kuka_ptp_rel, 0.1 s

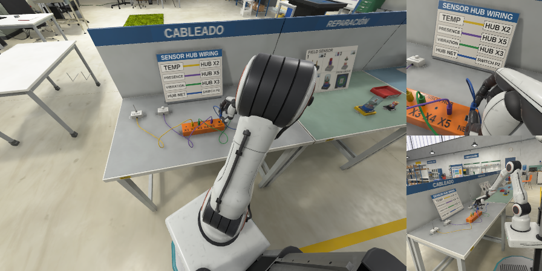R joints 59 12 120 -101 -53 120, 472 -320 62, 22 38 -90, 91 -42 5, 1, tips 25 51 154, 26 82 157, 9 64 89, -14 61 79, -31 60 72. Torso joints 447. Base. Camera 5 113 659, 53 -35 -77, -55 -84 0

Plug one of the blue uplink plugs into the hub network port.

PTP_REL {A1 0.02, A2 -0.43, A3 0.62, A4 0.14, A5 0.08, A6 -0.28}
GRIP(0.0)
